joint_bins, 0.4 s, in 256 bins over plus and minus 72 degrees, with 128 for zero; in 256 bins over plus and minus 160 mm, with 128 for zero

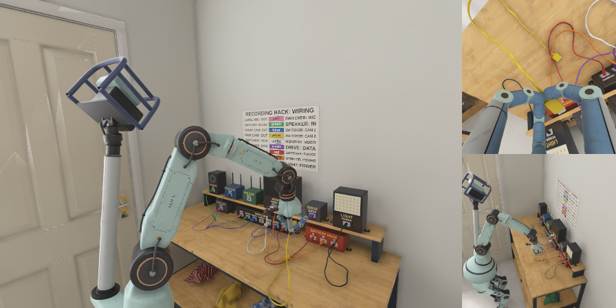R joints 27 9 101 14 48 -58, 458 -200 180, 25 -1 -97, 89 40 23, 5, tips 0 1 132, 15 8 132, -11 7 132. Torso joints 233. Base. Camera -325 -626 628, 72 68 -15, 68 -73 -5

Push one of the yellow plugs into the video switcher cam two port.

133 109 133 135 130 127 0 128 128 128 128 128 128 128 128 128 128 128 128 128
